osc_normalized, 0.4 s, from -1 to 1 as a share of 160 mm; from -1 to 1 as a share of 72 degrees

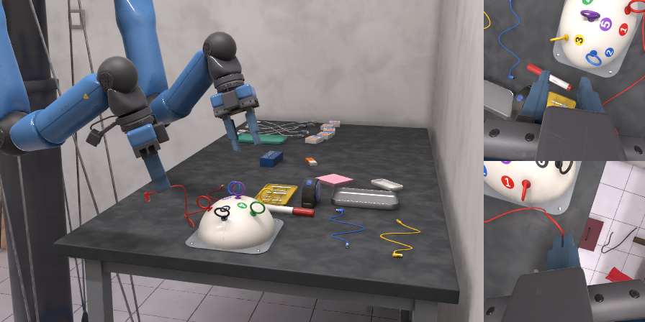R 520 -87 129, 27 22 -94, 78 -63 7, 1. L 534 153 175, 40 -6 -91, -81 -48 -33, 38. Base. Camera 1337 -813 442, -63 74 -24, 76 65 0

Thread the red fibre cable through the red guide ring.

[0.076, 0.026, -0.048, 0.106, 0.075, -0.272, 1.00, 0.000, 0.000, 0.000, 0.000, 0.000, 0.000, 0.19, 0.000, 0.000, 0.000]
